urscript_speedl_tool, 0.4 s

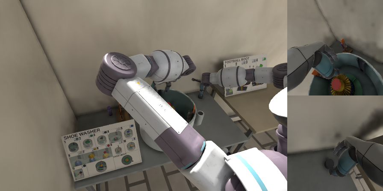R 495 950 1085, 1 100 0, 50 -1 86, 60, tips 21 18 153, 34 98 155, 9 98 154. L 88 669 774, -2 100 8, 100 3 -7, 31, tips 21 -32 153, 34 -83 155, 9 -84 155. Base. Camera 1021, -2 67 74, 100 3 0

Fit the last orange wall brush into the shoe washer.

speedl(in_tool([0.000, 0.000, 0.000, 0.00, 0.00, 0.00]), a=5) # right
rq_move(127) # right
set_thumb([0.000, 0.000, 0.000]) # right
set_index([0.000, 0.000, 0.000]) # right
set_middle([0.000, 0.000, 0.000]) # right
speedl(in_tool([0.077, -0.214, 0.022, 0.01, 0.05, -0.21]), a=5) # left
rq_move(189) # left
set_thumb([0.000, 0.000, 0.000]) # left
set_index([0.000, 0.000, 0.000]) # left
set_middle([0.000, 0.000, 0.000]) # left
set_base([0.000, 0.000, 0.000])
